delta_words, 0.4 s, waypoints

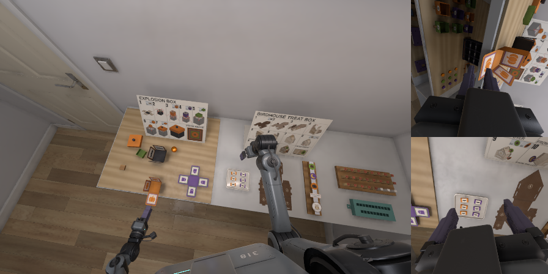R 247 787 197, 0 100 0, 98 0 20, 94. L -333 968 -81, 12 55 83, 8 -84 54, 22. Base. Camera 989, 0 93 36, 100 0 0

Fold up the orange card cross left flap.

R up 1 away 1 L right 3 down 8 away 20 tipaway 3 B500500500
